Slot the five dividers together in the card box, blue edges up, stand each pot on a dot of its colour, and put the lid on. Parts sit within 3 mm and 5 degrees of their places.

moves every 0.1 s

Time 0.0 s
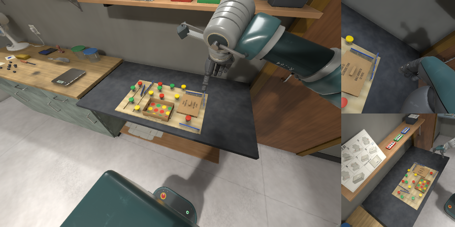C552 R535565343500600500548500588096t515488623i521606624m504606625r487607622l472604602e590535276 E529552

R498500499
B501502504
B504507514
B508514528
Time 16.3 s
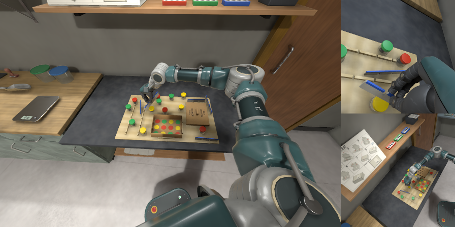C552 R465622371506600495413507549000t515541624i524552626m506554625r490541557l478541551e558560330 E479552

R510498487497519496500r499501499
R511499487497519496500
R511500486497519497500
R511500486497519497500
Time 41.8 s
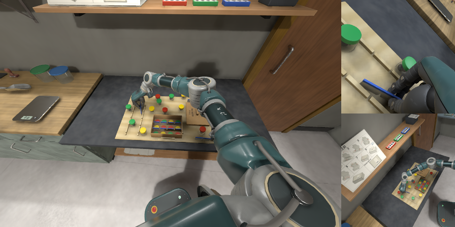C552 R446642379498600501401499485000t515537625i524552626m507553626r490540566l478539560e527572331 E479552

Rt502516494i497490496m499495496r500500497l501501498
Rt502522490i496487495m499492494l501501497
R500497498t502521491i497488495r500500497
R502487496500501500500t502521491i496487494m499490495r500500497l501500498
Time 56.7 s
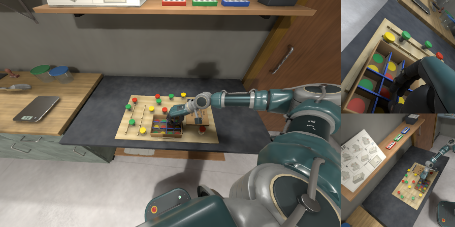C552 R502634342486599500402486515015t515531624i523561625m506562625r490541558l478541552e598559304 E479552

R508480510500508499500r500499504l501497505e508491492
R511488514500513499500r500500503l501499506e506492493
R512495516500517499500t500500501r500500502
R514499518499519498500r500500502l500501503
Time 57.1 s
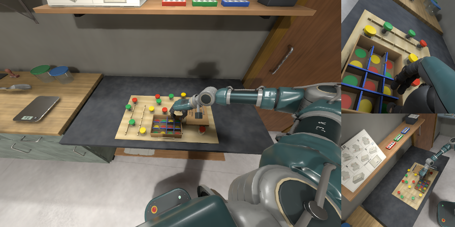C552 R507630348487599502406487532021t515529624i523565626m507565625r490540562l478539558e601556301 E479552

R516499521500520498500r500500502
R517499523500520498500r500500502
R517499522500520498500r500500502l501499501
R516499522500520498500r500500502
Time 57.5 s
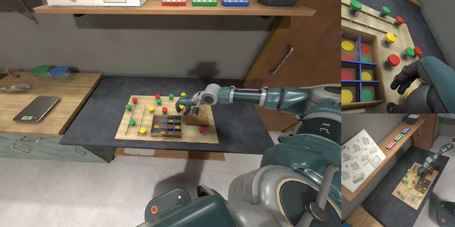C552 R515629358491599504420490560021t515529625i523565626m507565625r490540565l479539560e602555299 E479552

R516499522500520498500
R517500522499520498500
R517500522499520499500
R517499523500520499500
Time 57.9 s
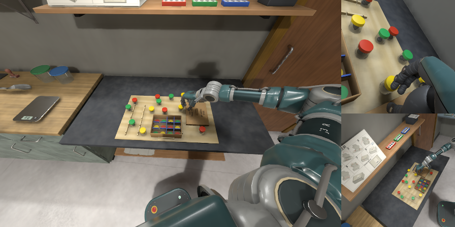C552 R522630368494600505440493580021t515529625i523565626m507565625r490540566l479539560e602556300 E479552

R517499523499520499500
R517499523499520499500
R518499523499520499500e494498508
R518499523499520498500
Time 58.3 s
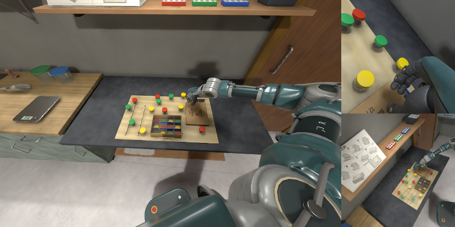C552 R530630378496600504465495594021t515529625i523565626m507565625r490540566l479539560e600556302 E479552

R517498522499520498500
R515500520499519499500
R514501518499518499500
R514504518499516499500
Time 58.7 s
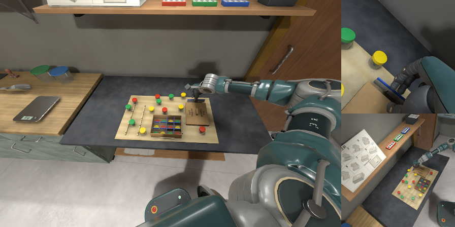C552 R537630387498600502492498600021t515529625i523565626m507565625r490540566l479539560e597556306 E479552

R514508518499512499500
R514513518500507499500
R513516517500503500500
R508511510
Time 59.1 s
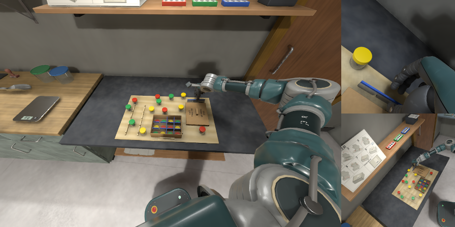C552 R543636395499600501501499600021t515529625i523565626m507565625r490540566l479539560e593558309 E479552

hold
R499499498
hold
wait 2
Rt500504500i500495500m500496501
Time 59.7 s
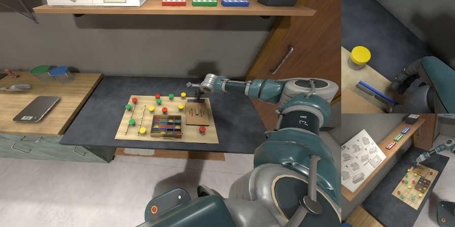C552 R543636395498600501501499600021t515529625i523565626m507565625r490540566l479539560e593558310 E479552

Rt500507498i500497499m500498499l500500499
Rt500503499i500497499m500499500l500501500
Rt500503499i500498499m500499499
R499502499t501508498i500495499m500495499r500500498l500500499
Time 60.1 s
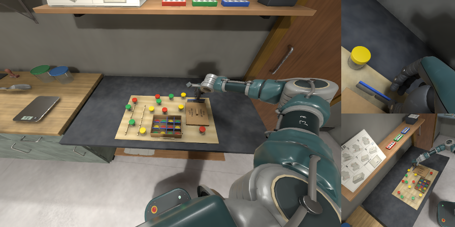C552 R543636395498600501501499600013t515534624i523561625m507562625r490540566l479539560e593558310 E479552

R498507499t500498500i500501500m500501500r500500501l500499500
R497511499t501505499i500498500m500497500r500500499l500500499e494501506
R498512499t499495502i500502501m500501501r500500501l500500501
R499508499t500503500i500498500m500498500r500500499l501500500
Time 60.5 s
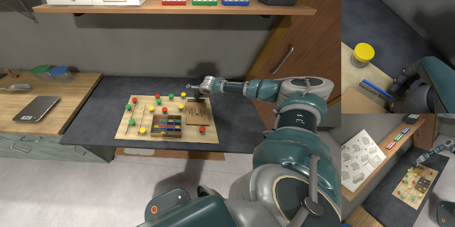C552 R542640395499600501501499600007t516537623i523559625m507560625r490540565l478539559e592558311 E479552

Rt499496502i500501501m500501501r500500501
Rt500497501
hold
hold
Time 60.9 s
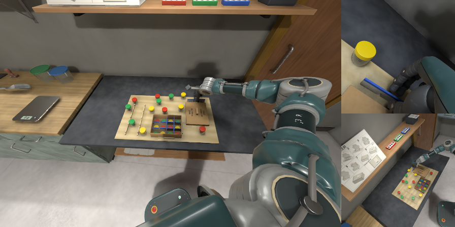C552 R542641395498600501501499600011t515534625i524560626m507560625r490540566l479539559e591558311 E479552

hold
hold
hold
hold
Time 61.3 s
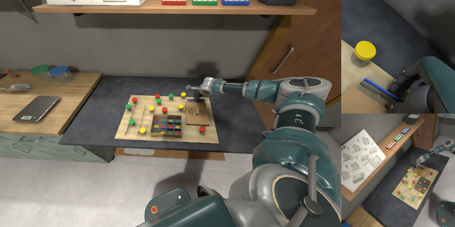C552 R542641395498600501501499600012t515533625i524560626m507560625r490540566l479539559e591558311 E479552

R499500498500499499500t500503500i500498500m500498500
Rt500507500i500494500m500495500
Ri500494500m500494500
R500500499t500506500i500493500m500494500
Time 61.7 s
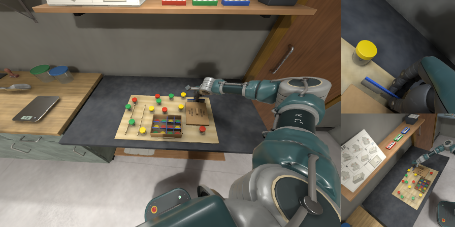C552 R542641395499600501500499600002t515539625i524555626m507556626r490540566l479539559e591558311 E479552

Rt500505499i500495499m500494499
Rt501509497i499495498m499497498r500500499
Rt502517493i498493496m499495496r500500497l500500498
R499497498t503524490i497490496m499492495
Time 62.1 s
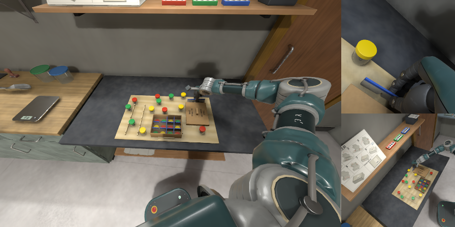C552 R542641395499600501500499600000t515541624i524554626m506554625r490540564l479539558e591559311 E479552

R499485498t502522491i497490496r500500497l501500497
R499470498i497489495m499490495r500500497
R496459496i498488495r500500497l501501497
R493458492500499500500t503520491r500500497
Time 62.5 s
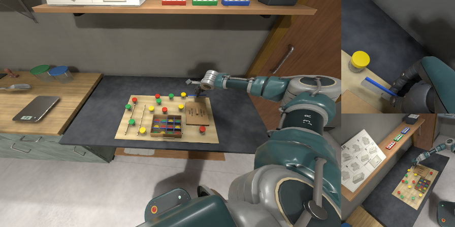C552 R541629394499600501500499600000t515542624i523554626m506554625r490540561l479539555e594556309 E479552

R487470488501492500500
R483485484501486501500r500501497l500500498
R478494480501482501500
R474498477501480501500e505497496
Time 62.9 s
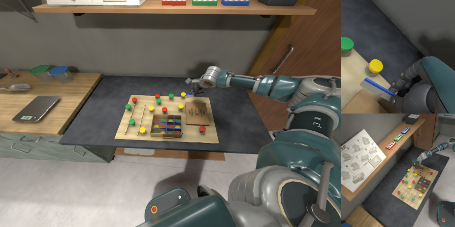C552 R534623387498600503480497598000t515541624i524553625m505554625r490541558l479540553e597554306 E479552

R471500474501479500500r500501498l500501498
R471500474501480500500
R471500473500480501500
R472499474500480501500r499501499l500501499
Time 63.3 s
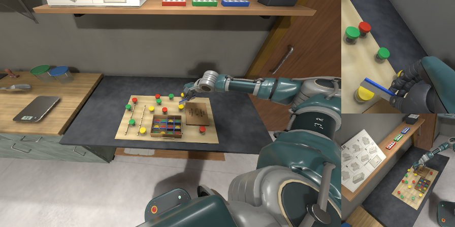C552 R522623377497600503452496588000t515541624i524553625m505554625r490541556l479541551e598554305 E479552

R472500474501480501500
R471500474501480501500
R470500473501480501500
R469499472501480501500e495498507
